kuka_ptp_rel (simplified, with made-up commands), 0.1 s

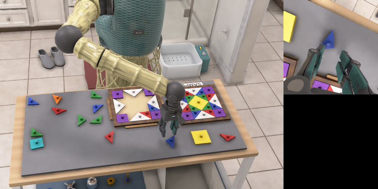R joints 104 20 68 89 105 74 -122, 791 37 918, -1 -1 -100, 11 -99 1, 40. Torso joints 615. Base. Camera 1801 -341 2124, -71 17 -68, 18 98 6

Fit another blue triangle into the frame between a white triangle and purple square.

PTP_REL {A1 -0.70, A2 -1.17, A3 -0.03, A4 -2.40, A5 0.18, A6 0.13, A7 -0.72}
